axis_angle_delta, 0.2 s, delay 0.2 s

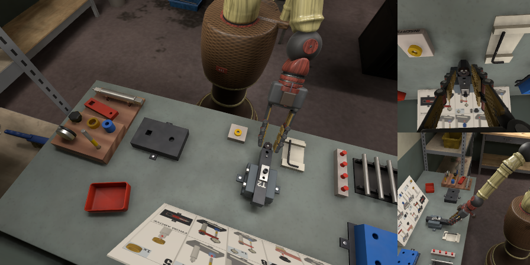R 588 324 74, 60 10 -79, -15 99 0, 36. Base. Camera 952 273 630, -45 -25 -86, -46 89 -1

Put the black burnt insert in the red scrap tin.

position: 0.0 0.0 0.0; gripper: 2.1
base: 0.0 0.0 0.0
